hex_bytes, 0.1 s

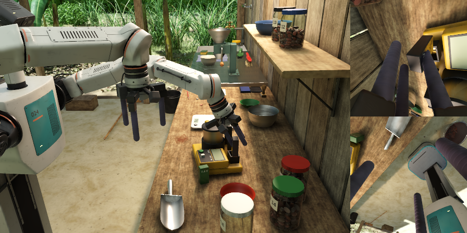R -116 362 780, 0 100 0, -12 0 -99, 116. L 213 521 955, 47 88 -2, -88 47 5, 40. Camera 661, -2 39 92, 100 5 0

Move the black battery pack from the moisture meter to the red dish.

8008008008008008000008DC8018127FB8588B4FD7
